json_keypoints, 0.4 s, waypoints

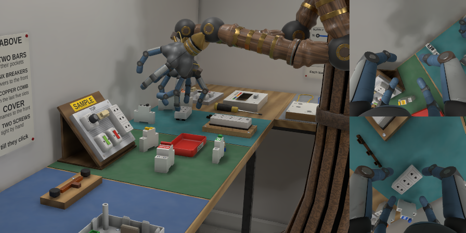R 509 200 60, 1 1 -100, 89 46 1, 109, tips 0 -64 179, 64 0 179, 0 65 179, -64 0 179. L 462 420 182, 67 31 -67, 43 -90 1, 88, tips 0 54 179, 54 0 179, 0 -54 179, -54 0 179. Camera -685 1543 526, 65 -71 -28, -73 -68 3
{"right": {"points": [508.2, 199.3, 180.0, 451.6, 170.8, 59.4, 566.3, 230.2, 60.7], "thumb": [0.0, -64.1, 178.8], "index": [64.2, 0.0, 178.8], "middle": [0.0, 64.7, 178.8], "ring": [-64.2, 0.0, 178.8]}, "left": {"points": [380.8, 381.9, 262.3, 484.7, 370.7, 182.3, 438.4, 468.4, 181.6], "thumb": [0.0, 53.7, 179.1], "index": [53.6, 0.2, 178.9], "middle": [-0.1, -54.0, 179.1], "ring": [-53.7, 0.1, 178.9]}}

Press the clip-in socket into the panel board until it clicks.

{"right": {"points": [506.6, 199.6, 176.4, 449.6, 169.5, 56.4, 563.9, 230.0, 56.5], "thumb": [0.0, -64.6, 179.0], "index": [64.8, 0.0, 179.4], "middle": [0.0, 64.8, 179.4], "ring": [-64.8, 0.0, 179.4]}, "left": {"points": [380.9, 382.1, 262.4, 484.7, 371.1, 182.4, 438.5, 468.5, 181.7], "thumb": [0.0, 53.3, 179.0], "index": [54.2, 0.2, 178.8], "middle": [0.0, -54.1, 179.1], "ring": [-53.8, 0.0, 178.8]}}
